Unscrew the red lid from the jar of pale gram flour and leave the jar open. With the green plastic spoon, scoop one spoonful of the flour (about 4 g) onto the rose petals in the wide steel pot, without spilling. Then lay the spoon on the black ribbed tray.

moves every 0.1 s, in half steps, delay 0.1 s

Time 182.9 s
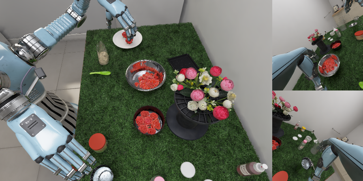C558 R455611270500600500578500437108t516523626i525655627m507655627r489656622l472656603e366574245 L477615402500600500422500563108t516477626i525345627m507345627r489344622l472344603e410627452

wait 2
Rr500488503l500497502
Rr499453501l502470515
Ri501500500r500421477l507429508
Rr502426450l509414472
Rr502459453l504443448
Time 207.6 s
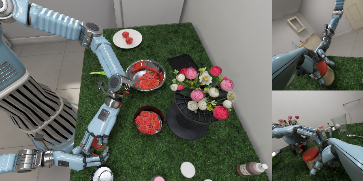C558 R454669286540550577589500454083t516540627i526639627m507639627r491563572l479561562e328635260 L457659290494599489550513586084t516461627i526361627m507361627r491437571l480440562e445612391

L500508498502534500500
L500510498502532500500
L500510498502524500500
L500508500502514498500
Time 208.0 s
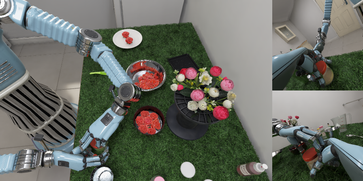C558 R454669286540550577589500454083t516540627i526639627m507639627r491563572l479561562e328635260 L457661290491599490570513571084t516461627i526361627m507361627r491437571l480440562e446610377

hold
hold
Rt501501500i500498500m500499500 L500502502500500500500t500499500i500501500m500501500
R503498505t501505500i500494500m500495500 Lt500495500i500505500m500505500
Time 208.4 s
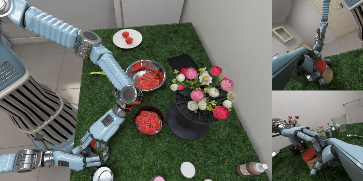C558 R453669286540550577589500454083t516540627i526638627m507639627r491563572l479561562e328635260 L457662290491599491572512568083t516461627i526361627m507361627r491437571l480440562e446609372

R504500509m500495500 L502500502i500505500
R503500507t500505500i500494500m500495500 Lt500495500i500505500m500505500
Rt500505500i500494500m500495500 Lt500495500i500505500m500505500
Rt500505500i500499500m500495500 Lt500498500i500502500m500502500
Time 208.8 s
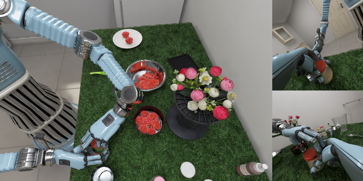C558 R454669287540550577589500454070t516546628i526632627m507633627r491563572l479561562e329635261 L457662291491599491572513568072t516455628i525367627m507366627r491437571l480440562e446609372

Rt500505500m500495500 Lt500493501i500505501m500505500r500500497l500500498
R500498502t499500500i500499500m500500501 Lt500488501i500509501m500509500r500501496l501500496
Rt500505500i499494500m500496500r500500498l501500499 Lt500486501i500511501m500510500
Rt501510501i499490501m500492500r500499496l501500497 L500502502500494498500t500486500i500512500m500511499r500500496l501500496
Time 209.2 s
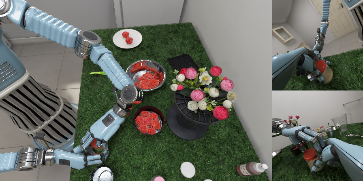C558 R454669288540550577589500454066t516549628i526632627m507630627r491563572l480561562e329636261 L457662291491599491572512568066t516451629i525368627m507368627r491437568l480440560e446609372

Rt501516500i499487501m500489499l501500496 L500502502500486498500m500511499r500500496l501500497
Rr500500496 L498502502500476500500i499512500r499500496l501500497
Rt501513499i499487500m500489499r500500496l501500497 L498502502500468500500r499500496l500500497e498510563
Rr500500496l500500497 L498502502500464500500
